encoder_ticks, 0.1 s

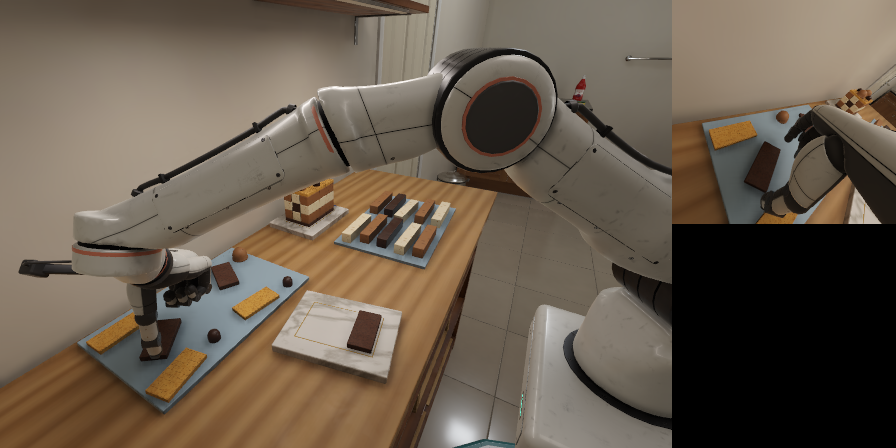R joints -31 50 65 -63 72 87, 771 279 63, 10 6 -99, 61 -79 2, 71, tips 21 3 176, 21 130 178, 9 62 105, -14 57 94, -30 55 85. Torso joints 537. Base. Camera 261 506 509, 46 -75 -47, -85 -52 -1
1692,2622,2793,1328,2862,3040,71,21,3,176,21,130,178,9,62,105,-14,57,94,-30,55,85,537,0,0,2048

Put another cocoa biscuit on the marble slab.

1696,2632,2781,1337,2823,3060,71,21,3,176,21,129,178,9,62,105,-14,57,94,-30,55,84,537,0,0,2048
